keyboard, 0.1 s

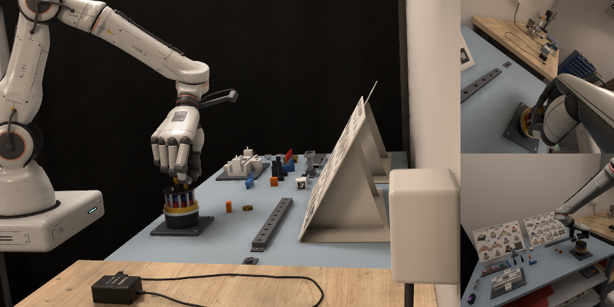R -128 314 1290, -2 100 -6, -29 -6 -96, 3, tips 25 50 154, 25 86 156, 9 62 105, -14 57 94, -30 56 84. Base. Camera 424, -2 19 98, 100 9 0

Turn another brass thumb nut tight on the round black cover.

> a8 thumb -1 -1 0 B 0 0 -0.1
